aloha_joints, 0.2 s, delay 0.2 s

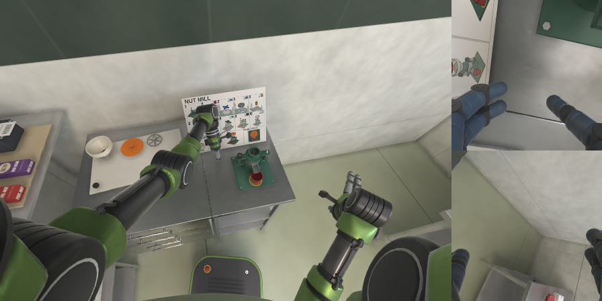R joints 29 -21 141 0 -108 -1, 387 -391 247, 69 -38 -62, 55 -30 78, 126, tips 0 -75 146, 12 74 147, -12 74 147. L joints -9 42 37 22 -110 32, 628 90 82, 6 -2 -100, -93 -38 -4, 44, tips 0 31 146, 12 -30 147, -12 -30 147. Torso joints 825. Base. Camera 104 4 918, 54 4 -84, 7 -100 0
[-0.163, 0.728, 0.650, 0.376, -1.917, 0.563, 0.35, 0.000, 0.031, 0.146, 0.012, -0.030, 0.147, -0.012, -0.030, 0.147, 0.513, -0.361, 2.457, 0.002, -1.893, -0.010, 1.00, 0.000, -0.075, 0.146, 0.012, 0.074, 0.147, -0.012, 0.074, 0.147, 0.825, 0.000, 0.000, 0.000]

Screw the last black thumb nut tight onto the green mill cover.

[-0.120, 0.672, 0.636, -0.064, -1.913, -0.114, 0.35, 0.000, 0.031, 0.146, 0.012, -0.029, 0.147, -0.012, -0.030, 0.147, 0.511, -0.360, 2.455, 0.001, -1.893, -0.009, 1.00, 0.000, -0.075, 0.146, 0.012, 0.074, 0.147, -0.012, 0.074, 0.147, 0.825, 0.000, 0.000, 0.000]
